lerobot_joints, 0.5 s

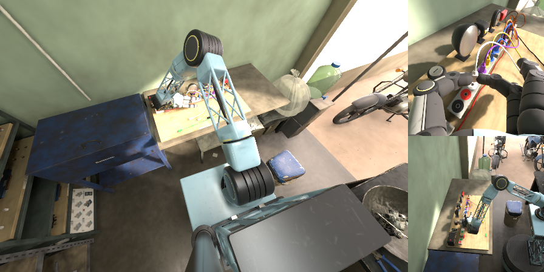R joints 2 60 31 99 78 -80 55, 818 35 81, 47 -74 -49, -83 -55 4, 5, tips 0 -18 157, 30 92 177, 0 10 160, -30 91 177. Torso joints 555. Camera 4 181 850, 48 -17 -86, -33 -94 0
{"j1.pos": 2.0, "j2.pos": 59.7, "j3.pos": 31.1, "j4.pos": 99.5, "j5.pos": 77.8, "j6.pos": -80.2, "j7.pos": 55.1, "grip.pos": 3, "thumb_x.pos": 0.0, "thumb_y.pos": -18.2, "thumb_z.pos": 156.7, "index_x.pos": 30.3, "index_y.pos": 92.2, "index_z.pos": 177.4, "middle_x.pos": 0.0, "middle_y.pos": 10.4, "middle_z.pos": 160.0, "ring_x.pos": -30.3, "ring_y.pos": 91.2, "ring_z.pos": 177.3, "t1.pos": 554.6}

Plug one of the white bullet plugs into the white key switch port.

{"j1.pos": 1.8, "j2.pos": 60.3, "j3.pos": 31.0, "j4.pos": 99.2, "j5.pos": 77.6, "j6.pos": -80.2, "j7.pos": 55.5, "grip.pos": 0, "thumb_x.pos": 0.0, "thumb_y.pos": -11.1, "thumb_z.pos": 153.7, "index_x.pos": 30.3, "index_y.pos": 92.8, "index_z.pos": 177.0, "middle_x.pos": 0.0, "middle_y.pos": -3.6, "middle_z.pos": 150.9, "ring_x.pos": -30.3, "ring_y.pos": 92.2, "ring_z.pos": 177.2, "t1.pos": 554.6}
